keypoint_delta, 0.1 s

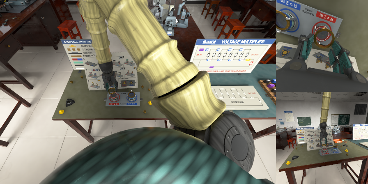R -197 729 577, 0 100 -1, -100 0 -2, 55. Base. Head -38 54. Camera 833, 0 81 59, 100 0 0

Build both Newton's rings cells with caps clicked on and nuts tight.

R507515500491500500509501501 B500500500
